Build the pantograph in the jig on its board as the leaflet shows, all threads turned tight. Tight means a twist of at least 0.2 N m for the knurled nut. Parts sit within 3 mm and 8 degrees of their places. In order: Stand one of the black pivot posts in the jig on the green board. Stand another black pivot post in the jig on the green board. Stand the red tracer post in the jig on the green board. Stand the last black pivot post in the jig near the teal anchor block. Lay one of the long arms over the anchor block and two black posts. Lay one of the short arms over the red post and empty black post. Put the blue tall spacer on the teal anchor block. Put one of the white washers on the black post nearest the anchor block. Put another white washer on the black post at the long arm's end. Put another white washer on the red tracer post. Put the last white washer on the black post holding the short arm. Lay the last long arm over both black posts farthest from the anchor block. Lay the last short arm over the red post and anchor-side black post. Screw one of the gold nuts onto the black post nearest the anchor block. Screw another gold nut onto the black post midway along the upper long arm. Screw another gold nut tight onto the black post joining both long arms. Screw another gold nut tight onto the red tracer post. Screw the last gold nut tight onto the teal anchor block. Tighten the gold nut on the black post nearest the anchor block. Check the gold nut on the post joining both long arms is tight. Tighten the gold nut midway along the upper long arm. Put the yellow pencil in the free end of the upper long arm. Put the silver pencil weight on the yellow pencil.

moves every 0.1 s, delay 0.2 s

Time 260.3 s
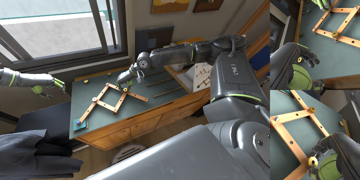C551 R486610339500600500400500506018t514530624i524562625m505563625r490542556l478542551e581541327 L403591317501600500424500435036t514478624i523427626m506428625r490460566l479461560e370549230 E479551

R501499500500531500500
R501499500500532500500
R500499500500533500500
R500499500500533500500
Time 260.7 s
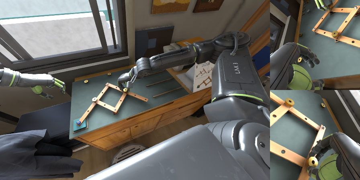C551 R487610339500600499413500550018t514530623i524562625m505563625r490542556l478542551e581538326 L403592317501600500424500435036t514478624i523427626m506428625r490460566l479461560e370549230 E479551

R501499500500533500500
R501499500500533500500
R501499500500533500500e471501508
R501499500500533500500
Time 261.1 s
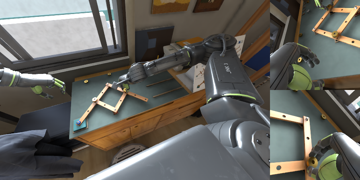C551 R486610339500600499447501585018t514530623i524562625m505563625r490542556l478542551e575541329 L403592317501600500424500435036t514478624i523427626m506428625r490460566l479461560e370549230 E479551

R501499500500532500500
R501499500500532500500e467498504
R501499499500533499500e466493503
R501499500500533499500
